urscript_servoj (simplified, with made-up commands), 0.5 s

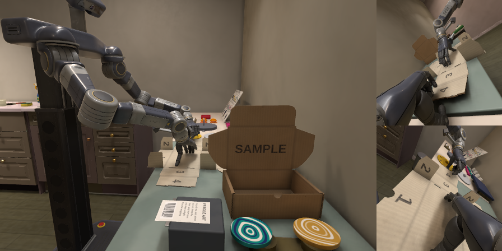R joints 32 60 -99 72 93 -44 -50, 489 -28 -3, 1 1 -100, 17 98 2, 96, tips 15 -37 105, 21 129 107, 4 132 107, -13 131 104, -30 124 85. L joints 66 52 -91 61 122 -61 -96, 503 231 15, 15 -38 -91, -34 85 -41, 29, tips 16 -16 107, 16 -78 107, 6 -44 75, -10 -40 66, -21 -40 59. Torso joints 604. Base. Camera 615 -932 357, -11 97 -21, 99 11 -1
right: servoj([0.5597, 1.0540, -1.7280, 1.2499, 1.6192, -0.7722, -0.8777])
right: rq_move(0)
right: set_thumb([0.015, -0.037, 0.105])
right: set_index([0.021, 0.129, 0.107])
right: set_middle([0.004, 0.132, 0.107])
right: set_ring([-0.013, 0.131, 0.104])
right: set_little([-0.030, 0.124, 0.085])
left: servoj([1.1541, 0.9048, -1.5913, 1.0725, 2.1334, -1.0725, -1.6730])
left: rq_move(177)
left: set_thumb([0.016, -0.016, 0.107])
left: set_index([0.016, -0.078, 0.107])
left: set_middle([0.006, -0.044, 0.075])
left: set_ring([-0.010, -0.040, 0.066])
left: set_little([-0.021, -0.040, 0.059])
set_torso([0.604])
set_base([0.000, 0.000, 0.0000])

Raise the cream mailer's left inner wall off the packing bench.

right: servoj([0.5415, 1.0510, -1.7361, 1.2244, 1.6134, -0.7770, -0.8733])
right: set_thumb([0.014, -0.033, 0.108])
right: set_index([0.020, 0.130, 0.108])
right: set_middle([0.003, 0.121, 0.113])
right: set_little([-0.031, 0.125, 0.084])
left: servoj([1.1287, 0.9085, -1.6180, 1.1294, 2.0753, -0.9979, -1.5904])
left: rq_move(176)
left: set_index([0.015, -0.078, 0.107])
left: set_middle([0.005, -0.044, 0.074])
left: set_ring([-0.010, -0.040, 0.065])
